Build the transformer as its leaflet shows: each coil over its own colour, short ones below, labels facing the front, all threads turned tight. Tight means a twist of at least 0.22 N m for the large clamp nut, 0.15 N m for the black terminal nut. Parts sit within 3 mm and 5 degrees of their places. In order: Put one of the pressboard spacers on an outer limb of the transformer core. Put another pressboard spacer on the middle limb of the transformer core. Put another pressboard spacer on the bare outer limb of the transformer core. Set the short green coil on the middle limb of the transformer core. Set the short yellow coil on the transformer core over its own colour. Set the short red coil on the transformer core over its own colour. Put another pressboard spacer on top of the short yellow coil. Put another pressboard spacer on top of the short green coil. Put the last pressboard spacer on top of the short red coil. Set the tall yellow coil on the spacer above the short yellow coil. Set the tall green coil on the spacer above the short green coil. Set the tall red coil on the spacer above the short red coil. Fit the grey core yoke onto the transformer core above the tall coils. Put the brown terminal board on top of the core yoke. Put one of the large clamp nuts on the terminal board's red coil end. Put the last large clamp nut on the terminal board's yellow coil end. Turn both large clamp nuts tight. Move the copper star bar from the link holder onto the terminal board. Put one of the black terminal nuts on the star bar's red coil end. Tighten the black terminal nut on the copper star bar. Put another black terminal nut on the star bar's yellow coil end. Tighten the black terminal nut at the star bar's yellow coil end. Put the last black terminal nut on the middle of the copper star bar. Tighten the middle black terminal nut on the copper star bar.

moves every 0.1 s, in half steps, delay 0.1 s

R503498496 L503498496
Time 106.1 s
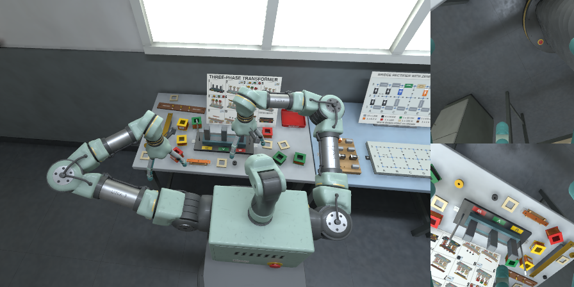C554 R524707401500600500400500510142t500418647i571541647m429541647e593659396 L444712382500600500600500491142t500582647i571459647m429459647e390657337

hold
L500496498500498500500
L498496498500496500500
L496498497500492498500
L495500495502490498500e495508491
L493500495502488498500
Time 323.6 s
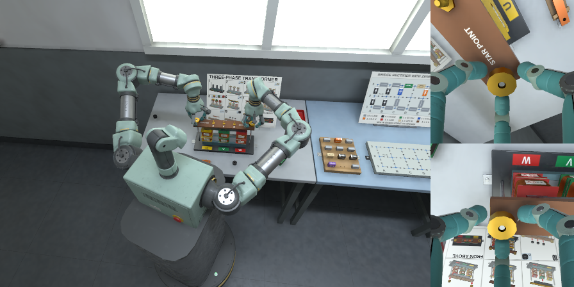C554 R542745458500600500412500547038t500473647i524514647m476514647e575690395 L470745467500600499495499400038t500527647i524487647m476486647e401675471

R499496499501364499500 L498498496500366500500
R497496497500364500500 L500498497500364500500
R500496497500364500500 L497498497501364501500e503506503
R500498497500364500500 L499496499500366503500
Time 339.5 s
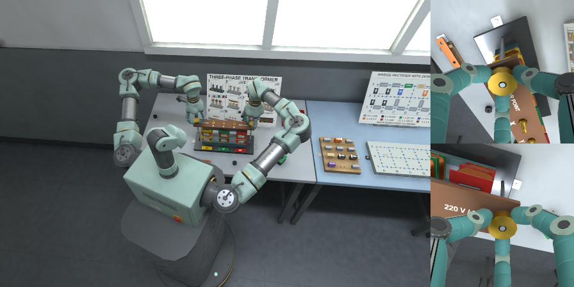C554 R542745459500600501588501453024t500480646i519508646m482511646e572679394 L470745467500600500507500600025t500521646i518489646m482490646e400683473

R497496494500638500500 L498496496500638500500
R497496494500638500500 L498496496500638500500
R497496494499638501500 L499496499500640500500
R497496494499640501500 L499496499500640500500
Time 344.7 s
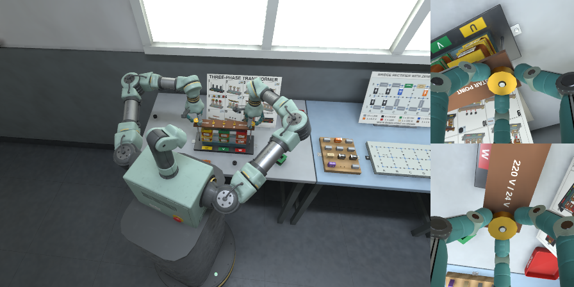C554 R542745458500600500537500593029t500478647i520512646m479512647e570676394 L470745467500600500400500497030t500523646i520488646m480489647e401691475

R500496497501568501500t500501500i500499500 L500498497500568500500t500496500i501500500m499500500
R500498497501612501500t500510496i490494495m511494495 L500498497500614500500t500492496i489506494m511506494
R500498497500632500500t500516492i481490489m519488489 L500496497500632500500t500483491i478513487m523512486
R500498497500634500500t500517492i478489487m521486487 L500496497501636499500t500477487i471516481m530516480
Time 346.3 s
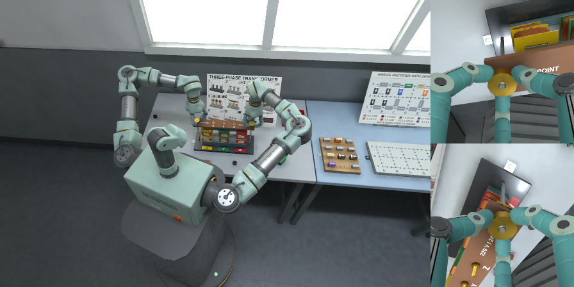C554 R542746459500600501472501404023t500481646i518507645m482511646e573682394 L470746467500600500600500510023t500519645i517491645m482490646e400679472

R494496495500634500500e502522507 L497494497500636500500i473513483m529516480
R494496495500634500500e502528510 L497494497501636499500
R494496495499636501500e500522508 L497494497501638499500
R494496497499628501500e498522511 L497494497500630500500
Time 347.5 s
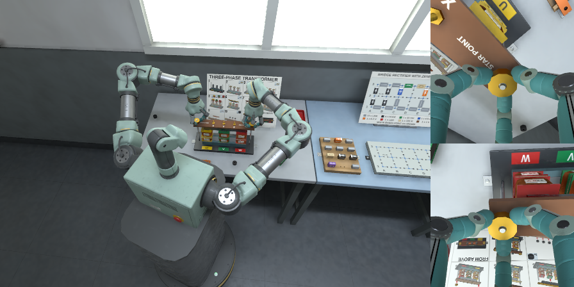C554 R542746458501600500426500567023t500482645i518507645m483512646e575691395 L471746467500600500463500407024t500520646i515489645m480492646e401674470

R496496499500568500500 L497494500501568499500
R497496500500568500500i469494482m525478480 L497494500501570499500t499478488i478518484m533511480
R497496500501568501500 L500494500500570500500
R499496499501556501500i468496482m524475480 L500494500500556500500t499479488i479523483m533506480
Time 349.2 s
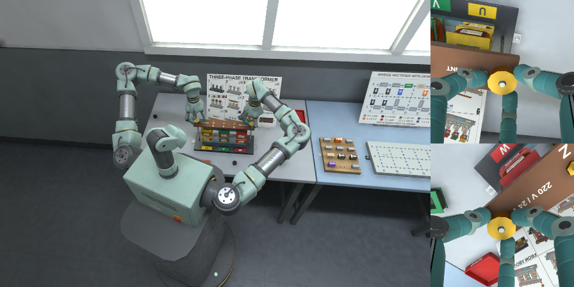C554 R542745458500600500480500598030t500477646i518510645m481518646e575694396 L470745467500600501415501447031t500523646i516481646m477497645e401673470

Rt500493501i510507502m493498501 Li508502501m496489501
Ri506503501 Lt500502501i505503501m500493501
Rm499498500
Rm499499500 Lm501498500
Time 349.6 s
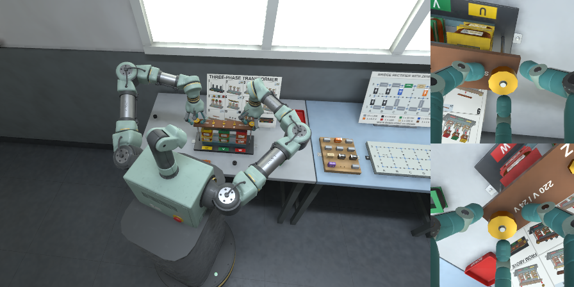C554 R542745458500600500480500598047t500468647i528516646m473517647e575694396 L471745467500600501415501447043t500530647i524484647m473486646e401672470

Li501501500
R500498497500478500500 L499498499500476500500
R500498497500438500500 L499498499500436500500e504502501
R500496497500402500500 L499498499500402500500
R497496497500386500500 L500498497500386500500
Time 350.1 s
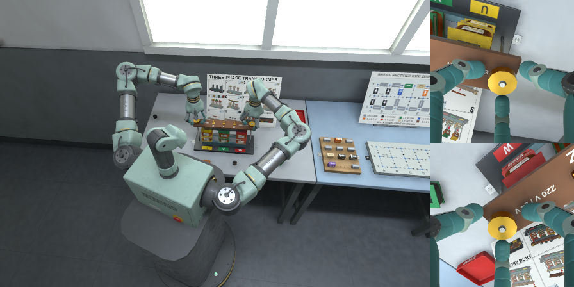C554 R542746458500600500465500594048t500468647i528516646m473516646e575693396 L470745467500600501425500434043t500529647i525485647m474485646e401673470

R497498497501384499500 L500498497500382500500
R497498497501384499500 L499498499500380500500
R500496497500384500500 L499498499500380500500
R500498497500384500500 L497498497501380499500
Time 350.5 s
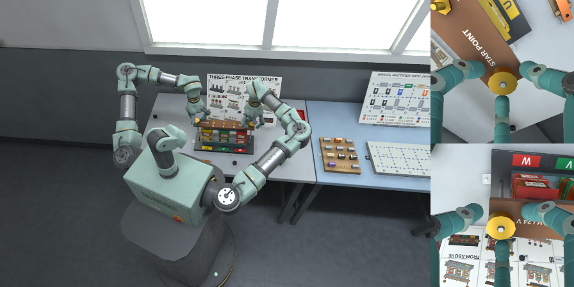C554 R542745458500600501411500546048t500468647i528516646m472516646e575690395 L470745467500600500489500401043t500529647i526485647m474485646e401674470

R500496497501384499500t500509500i493497501m507496500 L498498496501382499500t500491500i493504500m507504500
R498498496501382499500t500513500i490495501m510494500 L497498497501382499500t500489500i490506500m510506500e500506503
R500496497501404499500t500512500i490494500m510494500 L499498499500404500500t500497500i496503500m505503500
R499496499500446500500t500503500i495497500m505497500 L499496499500444500500t500493497i491505496m508505496
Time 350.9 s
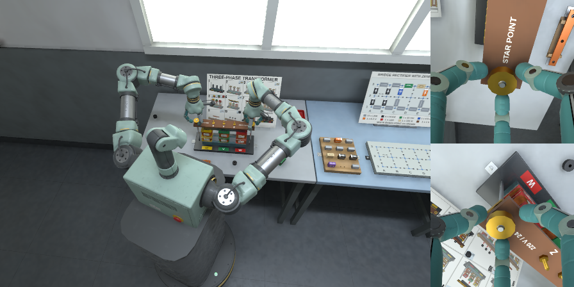C554 R542745458500600501404500472036t500475647i523514647m477513647e574687395 L470745467500600501561500421031t500523647i521488647m479488647e401675471

Rt500503499i498499499m502499499 Lt500484492i482510489m517510490
R497498497t500511494i489494494m513493493 Lt500482491i480511488m519512488
R498498496500510500500t500518491i481489489m520489489 L500496497500512500500
R498498496500532500500t500517492 L500496497500532500500t500481491i479512488m520514488
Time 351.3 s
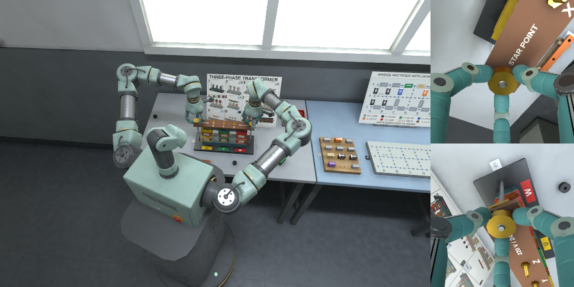C554 R542745458500600501413500450027t500478647i518510646m481511646e574686395 L470745467500600500579500438025t500521646i517490645m482489645e401676471

R498496496500550500500t500520490i479487487m522487486 L499494499500550500500t500479489i476514485m523515485
R498496496500558500500t500523488i475486484m524484484 L500494497500558500500i477515485m524515485
R497496494500560500500t500525486i471486481m525481481 L498494496500560500500t500477488i478517484m527514483
R498496493500562500500i470488481m523479482 L497494494500560500500i480519484m529512483
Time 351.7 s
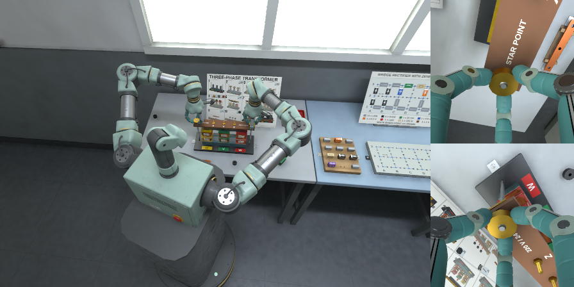C554 R542746459500600501404500473024t500480646i519507646m485514645e574687395 L470746468500600500560500420024t500521646i514488645m480492645e401675471

R498496493499564501500i468491481m520477483 L497494494501560499500i481522484m530510482
R497494492499564501500 L496494496501560499500i483524485m531508483
R497494497500562500500t500522489i472497486m518475485 L497494497500562500500i485527484m531506483
R497494500500560500500t500522488i472498485m519472482 L497494497500562500500i487530484m532504483
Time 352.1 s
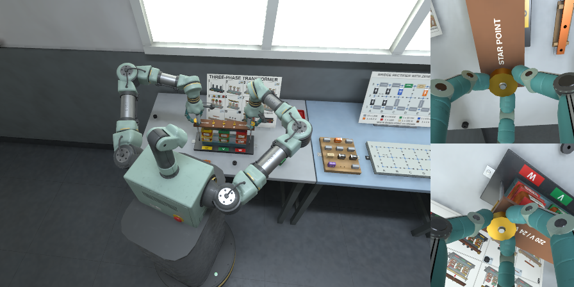C554 R542746458500600500401500512023t500481646i518502644m486516645e575688395 L471746467501600500526500404024t500520646i510483644m479496645e401674471

R497494500500548500500t500523487i470500484m519469481 L501494499500550500500i486532482m529501484
R497494500500528500500i469503484 L504494498500530500500t499477487i486534482m527499486
R496494499500512500500i469505485m516467481 Lt499477487i488536481m526497487
Rt501523488i468507485m515465481 Lt499476487i489537481m526496488
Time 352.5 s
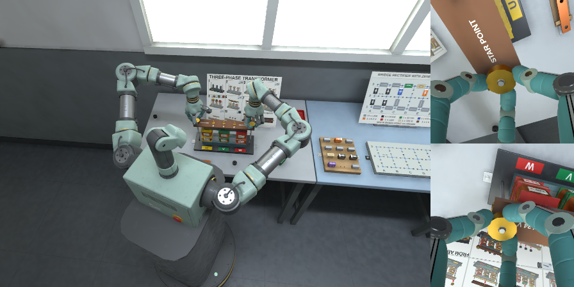C554 R542746458500600500409500541023t500481646i518499644m488517645e575689395 L470746467500600500496500400022t500520646i510482644m484499643e400674470

Lt499476487i489538481m526495488
Rt501523487i468509485m514463480 Lt499477487m526494488
Rt501512494i482502493m510480491 Lt499488494i489519490m512501494
Rt500501500i500499500m501500500 Lt500500501i499500500m500501500
Rt500499500i501501500m499501500 Lt500501500i501499500m499499500
Rt500498500i502503500m497501500 Lt500502500i504499500m499498500
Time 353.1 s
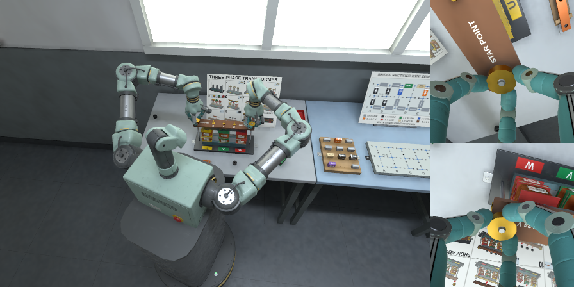C554 R542746458500600500409500542024t500479646i519498644m488518645e575689395 L470746467500600500495500400024t500521646i509481644m482499644e401674470

Rt500497499i502504500m496501500 Lt500503499i505500500m499497499
Rt500494500i506508501m492501501 Lt500506500i509499501m496494501
Rt500493500i505511502m491498501 L500498497i511503502m496490502
Rt500496500i503510502m492497501 Li510504502m495488502
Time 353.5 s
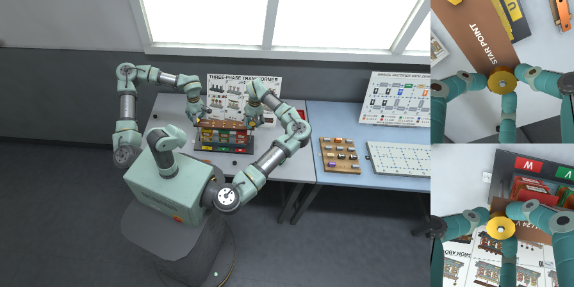C554 R542745458500600500409500542032t500475646i522502644m484519645e575689395 L470745467500600500494500400032t500525646i514480644m478496644e401674470

Rt500499500i501508501m495496501 Li507505501m498492501
Lm499497501
Rm498498500
Rm499499500 Lt500501500
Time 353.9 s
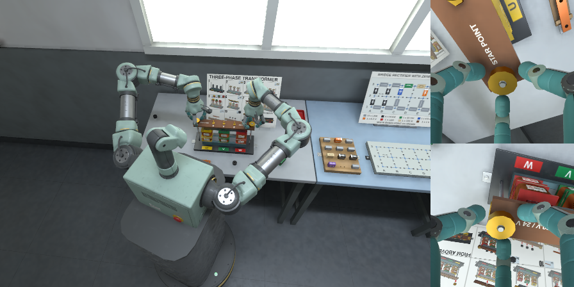C554 R542745458500600500409500543041t500471646i525513646m476515647e575689396 L470745467500600500494500400041t500528646i524485646m475486646e401674470

Ri500501500
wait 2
R501474496 L499476499
R503450491 L498456496
R508420474 L500446486m500499500
